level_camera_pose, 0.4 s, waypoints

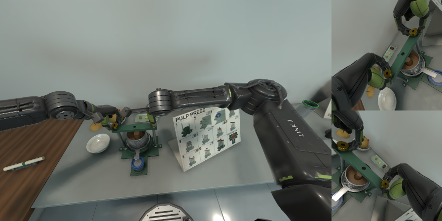R -60 397 345, -1 100 0, -28 0 96, 23, tips 15 27 124, 24 65 125, 6 64 125, -10 42 56, -22 41 51. L -235 400 328, 0 100 -1, -41 0 -91, 23, tips 15 -27 124, 24 -65 125, 6 -66 125, -10 -42 56, -22 -42 51. Base. Camera 623, 0 68 73, 100 0 0
R485599336499600500472500596023t500500500i500500500m500500500r500500500l500500500 L441600332500600499459500409023t500500500i500500500m500500500r500500500l500500500 B500500500

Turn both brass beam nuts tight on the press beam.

R485599336500600500532500595008t502514496i499493498m500494498 L441600332501600500417501444008t501486496i499507498m500505498
